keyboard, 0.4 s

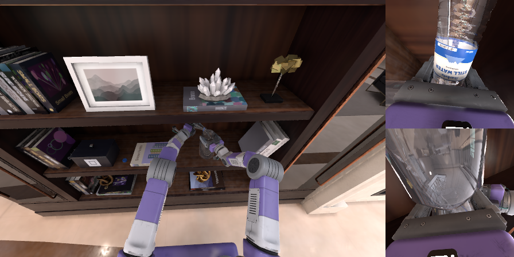R 98 674 665, -51 0 86, -86 0 -51, 85. L 23 601 726, 54 0 84, 15 -98 -9, 66. Camera 907, 0 67 74, 100 0 0

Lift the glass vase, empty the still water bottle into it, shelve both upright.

R> x10 L> d2 r4 s1 i2 j3 x6
